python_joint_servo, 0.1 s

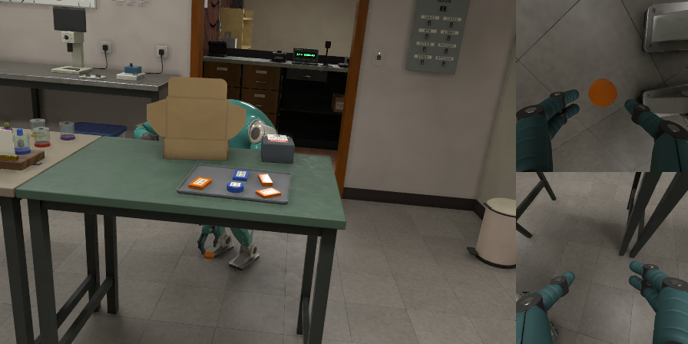R joints 36 74 -3 141 -122 59 -75, 477 -191 531, 45 46 -76, 71 -71 -1, 78, tips 0 -48 145, 12 47 147, -12 47 147. L joints 65 23 -88 90 -159 73 -92, 228 8 151, -1 1 -100, -99 17 1, 65, tips 0 42 145, 12 -40 147, -12 -41 147. Torso joints 120. Base. Camera 1956 1396 1334, -80 -51 -32, -56 83 7
right.servo_j([0.623, 1.295, -0.047, 2.458, -2.123, 1.026, -1.303])
right.gripper.move(0.078)
right.move_thumb(0.000, -0.048, 0.145)
right.move_index(0.012, 0.047, 0.147)
right.move_middle(-0.012, 0.047, 0.147)
left.servo_j([1.129, 0.394, -1.539, 1.565, -2.767, 1.278, -1.603])
left.gripper.move(0.065)
left.move_thumb(0.000, 0.042, 0.145)
left.move_index(0.012, -0.040, 0.147)
left.move_middle(-0.012, -0.041, 0.147)
torso.move(0.120)
base.move(0.000, 0.000, 0.000)

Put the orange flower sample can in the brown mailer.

right.servo_j([0.622, 1.295, -0.047, 2.458, -2.123, 1.025, -1.304])
left.servo_j([1.143, 0.388, -1.563, 1.539, -2.756, 1.252, -1.587])
left.gripper.move(0.066)
left.move_index(0.012, -0.041, 0.147)
